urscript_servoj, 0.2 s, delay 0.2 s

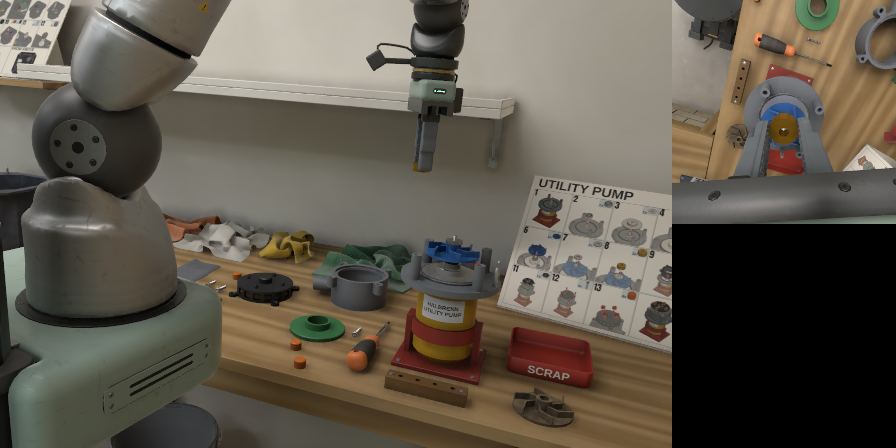R joints 57 26 48 104 -22 61 -124, 496 -157 330, -1 1 -100, 83 55 0, 25. Torso joints 581. Base. Camera -325 -480 448, 84 48 -25, 51 -86 7
servoj([0.9905, 0.4550, 0.8391, 1.8082, -0.3760, 1.0570, -2.1672])
rq_move(196)
set_torso([0.581])
set_base([0.000, 0.000, 0.0000])

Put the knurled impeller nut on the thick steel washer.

servoj([0.9643, 0.6533, 0.7694, 1.7110, -0.5248, 1.0001, -2.3303])
rq_move(255)
